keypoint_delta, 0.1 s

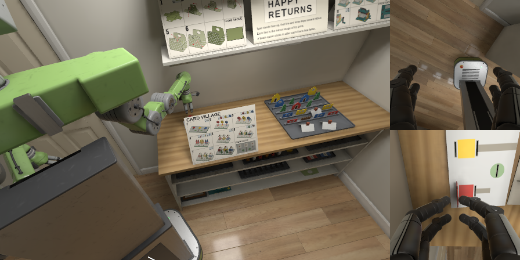R -126 807 960, 0 100 0, 22 0 -98, 13, tips 18 -15 147, 18 15 146, -18 15 147, -18 -15 147. L -794 714 444, 0 100 0, 80 0 59, 126, tips 18 74 147, 18 -74 147, -18 -74 147, -18 74 147. Base. Camera 932, -7 73 68, 100 10 0

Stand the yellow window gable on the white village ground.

R503500500497501504499501495t500499500i500500500m500500500r500500500 L503499500499500500499500500 B492484500
